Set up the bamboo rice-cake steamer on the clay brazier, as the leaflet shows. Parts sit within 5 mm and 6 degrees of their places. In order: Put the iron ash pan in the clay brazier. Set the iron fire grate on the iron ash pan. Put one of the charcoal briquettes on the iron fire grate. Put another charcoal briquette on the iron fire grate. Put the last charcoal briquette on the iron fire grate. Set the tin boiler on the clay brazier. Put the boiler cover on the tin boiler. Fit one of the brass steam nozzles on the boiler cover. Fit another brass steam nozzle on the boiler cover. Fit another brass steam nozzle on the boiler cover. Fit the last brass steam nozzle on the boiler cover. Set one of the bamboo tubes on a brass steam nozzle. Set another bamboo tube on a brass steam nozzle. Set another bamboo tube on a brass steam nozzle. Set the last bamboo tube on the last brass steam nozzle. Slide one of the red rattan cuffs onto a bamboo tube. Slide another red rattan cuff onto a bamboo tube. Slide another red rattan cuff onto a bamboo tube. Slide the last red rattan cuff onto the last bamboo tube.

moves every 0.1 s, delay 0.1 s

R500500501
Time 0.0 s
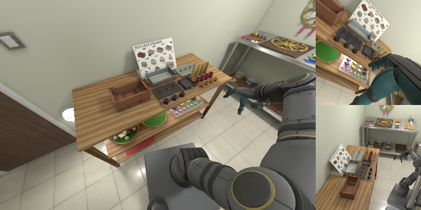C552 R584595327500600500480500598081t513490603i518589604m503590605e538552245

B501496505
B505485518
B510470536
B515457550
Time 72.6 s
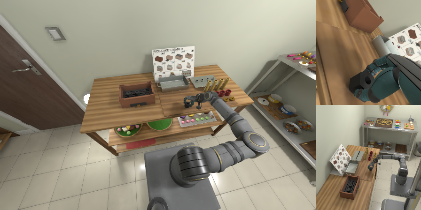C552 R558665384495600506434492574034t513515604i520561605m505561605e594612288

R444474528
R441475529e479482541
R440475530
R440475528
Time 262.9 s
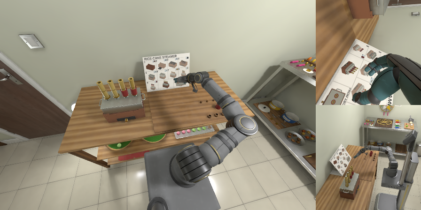C552 R545633412517573566403500524050t513508604i520571606m505570605e588605303

R569519496500517499500e512509476
R568519488501516499500
R567519482501516500500
R565519476501516499500
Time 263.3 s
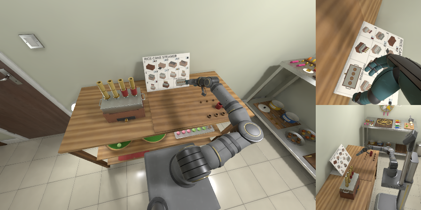C552 R568639411529572563409500542050t513508604i520571606m505570605e591607296

R562518471500515500500
R561518468500515499500e509504464
R561518466500515499500e508507463
R561518466501515500500
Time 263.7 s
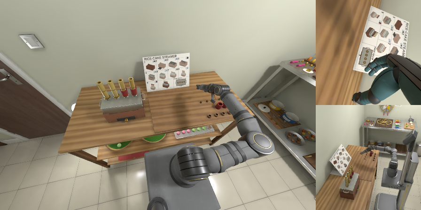C552 R590645402540572557418500557050t513508604i520571606m505570605e595609284

R560517466501515500500
R558518467501514500500
R555518468500513499500
R545519474500511499500
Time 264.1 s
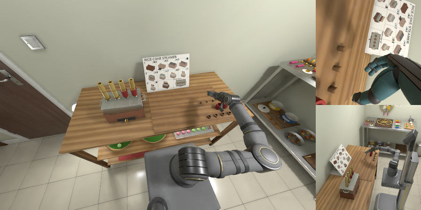C552 R610653391549571550429500570050t513508604i520571606m505570605e596613273

R533520481500508499500
R519515490500505500500e500509493
Re500508498
hold
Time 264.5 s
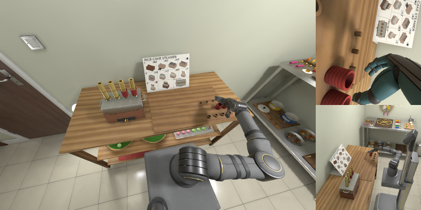C552 R622658383554571545436500577050t513508605i520571606m505570605e596615268

hold
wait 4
R499500500
R498500501
hold
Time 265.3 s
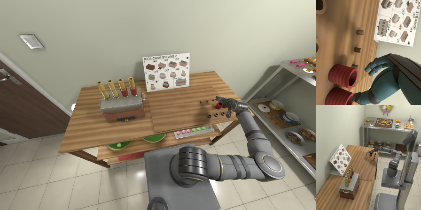C552 R623658383555571545437500577050t513508604i520571606m505570605e596615267

R499500501
hold
hold
R500509500t500497500i500503500m500503500
R500518500
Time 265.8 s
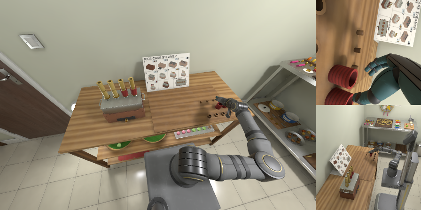C552 R623658383555571545437500577050t513508604i520571606m505570605e596615268

R500525500t500498500
R500525500
R500519500
hold
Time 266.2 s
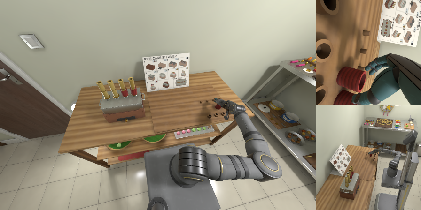C552 R623665383555571545437500577055t513505605i520573606m506573605e596617268

hold
hold
hold
Rt500503500i500498500m500497500
Rt500505500i500496500m500495500
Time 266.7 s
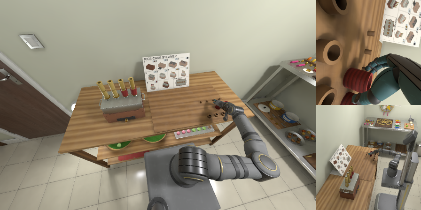C552 R623667383555571545437500577055t513505605i520573606m506573605e596619268

Rt500505500m500495500
Rt500505500i500496500m500495500
Rt500504500i500495500m500495500
Rt500504500m500495500
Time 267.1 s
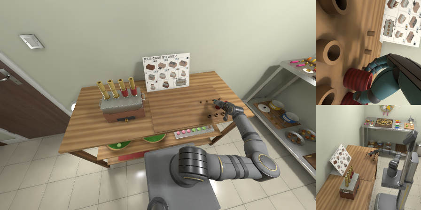C552 R623667383555571545437500577045t513511605i520569606m505567605e596619268

Rt500504500i500495500m500495500
Rt500504500i500495500m500495500
Rt500499500i500494500m500500499
Rt500502500i500499500m500499500
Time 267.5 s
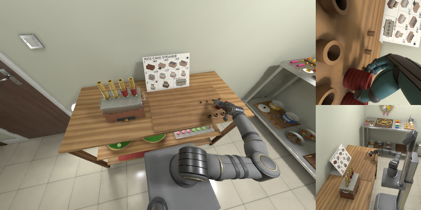C552 R623667383555571545437500577038t513513605i520564606m505563606e596619268

Rt500507499i499498499m500497499
Rt500509499m500496499
R499498501t500509499i499497499m500496499
R495489503500499500500i500496500
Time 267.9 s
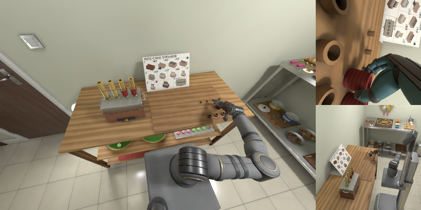C552 R623667383555571545437500577037t513513605i520564605m505563605e596619268

R488479507500498500500
R474472514501495499500m500496499e501487506
R460470522501493499500e501483513
R448471528501491499500e500483517
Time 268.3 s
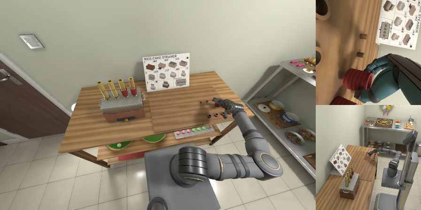C552 R618661385553570547434500575037t513513605i520563606m506563605e596616269

R442472531501490500500e499482521
R440472532502489499500e498485526
R440472533502489499500e497487527
R440473533502489499500
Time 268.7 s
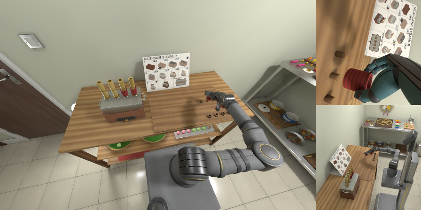C552 R600651395548569554426499568037t513513605i520563606m506563605e596610275

R439473533502489500500
R439473532502489500500
R439473532502489500500e489490534
R439472531502489499500e487492535
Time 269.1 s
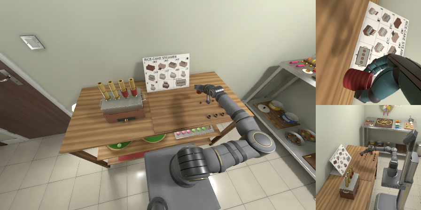C552 R580644406542568561419498558037t513513605i520563606m506563605e594607286

R439472530502489499500
R438470527502489499500
R437471523502489499500t501507499
R436470519502488499500e481491530
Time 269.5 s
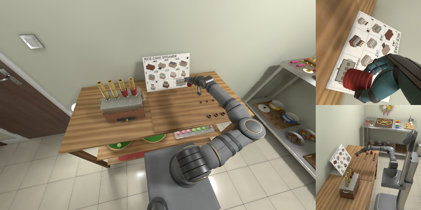C552 R560634416535566567412498547037t513513605i520563606m506563605e590602298

R436470516502488500500e480493529
R435469511502488500500e479491527
R434469507503488500500e479491525
R434469502503488499500
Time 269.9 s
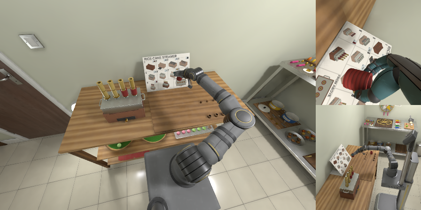C552 R538623422526564572406498535037t513513604i520563606m506563605e583599308

R434469498503488499500
R435469493502487499500
R435469489502487499500e479489516
R436469484502488499500e480490514
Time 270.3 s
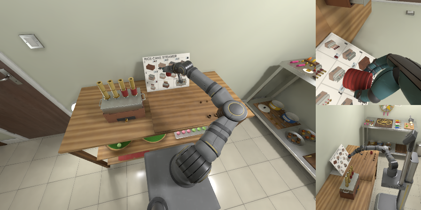C552 R517613421516562577402498522037t513513604i520563606m506563605e576594314

R437470480502488500500e480488512
R438470476502488500500e481486509
R439470472502488500500e480484508
R441471468502489499500e481484506
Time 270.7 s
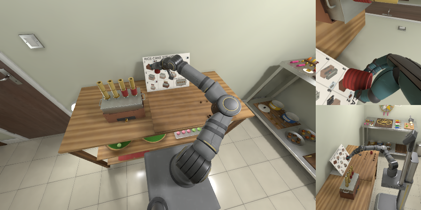C552 R496603415506560580400499508037t513513604i520563606m506563605e570590319

R442472465502489499500
R444472463502489500500
R444473462501489500500
R445473461501489500500
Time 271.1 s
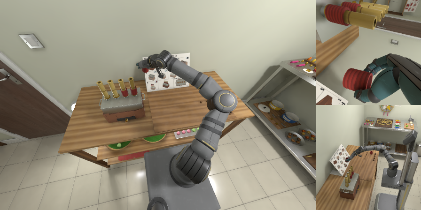C552 R476594404496558581400500496037t513513604i520563606m506563605e563585320

R445474460502489499500e475485504
R445474460502489499500e473487505
R445476460502489499500e471488505
R444479460502489500500e469488504
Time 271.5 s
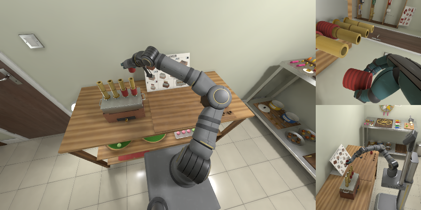C552 R457585391487557581401501484037t513513604i520563606m506563605e555579322

R443483459502489500500e467488503
R445492460502489500500e468491503
R449503463501490500500e471495504
R463515472501492500500e481499504
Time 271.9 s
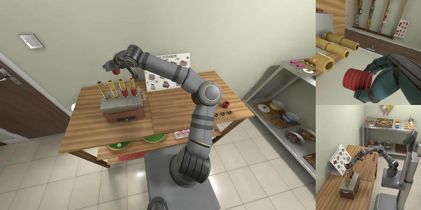C552 R439581378478555580404502472037t513513604i520563606m506563605e545575323

R477521482e490502503
R489518491
R496510497500499500500
hold
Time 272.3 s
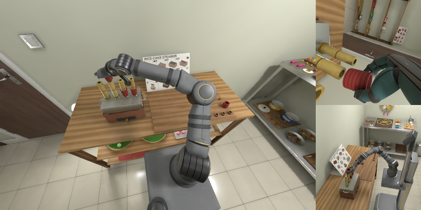C552 R430586371473555579406502467037t513513604i520563606m506563605e540575324

R501501500
hold
hold
R501502501499500500500
R501505501497500499500
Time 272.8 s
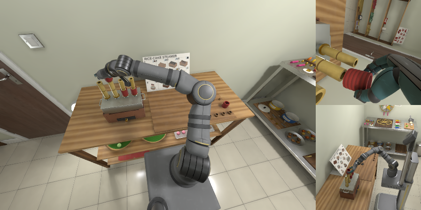C552 R430587371473555579406502466037t513513604i520563606m506563605e540575324

R501509501
R501511502
R500511503498500500500
R500508505498500500500
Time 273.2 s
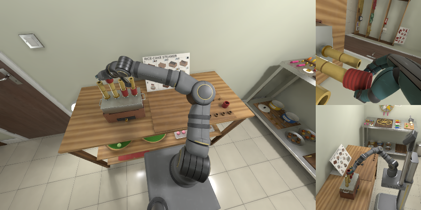C552 R430590372474557578406502466037t513513604i520563606m506563605e540576324

R499505505497500500500
R500504504496500499500
R500503503495500499500
R500503503494500499500
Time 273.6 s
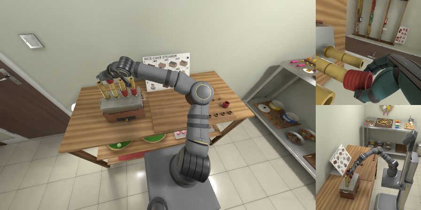C552 R430592373474560576406501466037t513513604i520563606m506562605e539577325

R500502503494500499500
R500501502494500499500
R500502502494500499500
R500502502494500499500
